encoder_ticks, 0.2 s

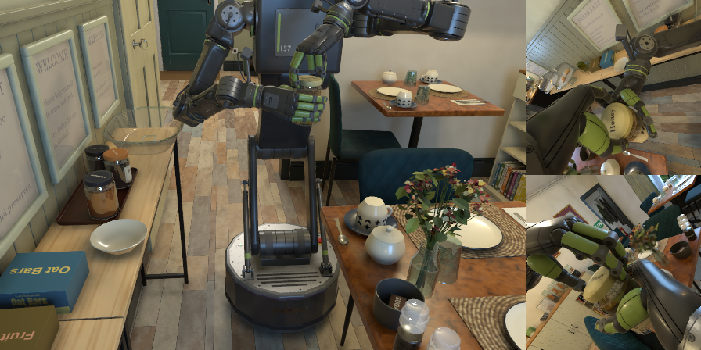R joints 18 27 -20 114 92 -53 38, 414 -11 1077, -34 93 -12, 94 34 0, 61, tips 15 0 124, 21 77 126, 4 74 126, -13 76 121, -27 93 108. L joints 95 28 -79 111 -98 67 -154, 422 -33 1121, 2 0 -100, -50 87 -1, 61, tips 16 -10 124, 24 -86 125, 6 -85 125, -10 -43 56, -22 -42 51. Torso joints 470. Camera 1405 -245 1365, -89 9 -45, 9 100 2
2255,2355,1825,3341,3093,1448,2486,61,15,0,124,21,77,126,4,74,126,-13,76,121,-27,93,108,3130,2363,1151,3312,933,2813,299,61,16,-10,124,24,-86,125,6,-85,125,-10,-43,56,-22,-42,51,470

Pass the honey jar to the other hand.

2255,2355,1825,3341,3093,1449,2487,56,15,0,124,21,71,126,4,69,126,-13,77,121,-27,94,108,3132,2364,1152,3312,934,2814,298,46,19,-51,113,22,-64,122,6,-65,120,-11,-43,55,-22,-41,51,470
